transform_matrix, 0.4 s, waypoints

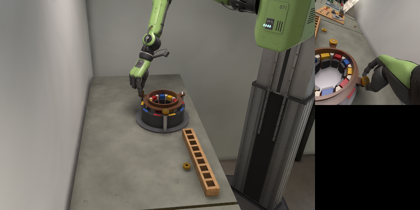R 404 -420 115, 0 1 -100, 98 19 0, 5, tips 4 34 124, 28 62 126, 6 45 71, -10 42 63. Base. Camera 1169 472 725, -60 -62 -50, -72 69 2
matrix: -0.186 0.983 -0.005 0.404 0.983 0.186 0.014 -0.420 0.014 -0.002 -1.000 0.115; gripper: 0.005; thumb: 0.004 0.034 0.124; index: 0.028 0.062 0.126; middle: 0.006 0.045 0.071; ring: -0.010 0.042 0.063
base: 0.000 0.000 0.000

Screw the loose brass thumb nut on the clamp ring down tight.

matrix: -0.186 0.983 -0.005 0.404 0.983 0.186 0.014 -0.420 0.014 -0.002 -1.000 0.114; gripper: 0.000; thumb: 0.020 0.048 0.118; index: 0.019 0.047 0.119
